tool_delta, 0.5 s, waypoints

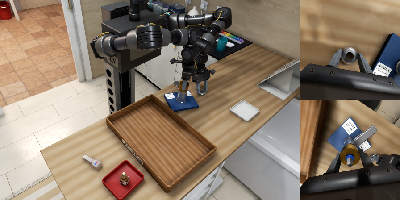R 231 745 965, 0 100 0, 19 0 98, 54. L 378 858 1059, 21 92 -32, -83 0 -55, 49. Base. Camera 1728, 3 67 74, 100 -5 0

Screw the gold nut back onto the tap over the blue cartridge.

R500500501500500479513 L506498481500500500490 B500500500
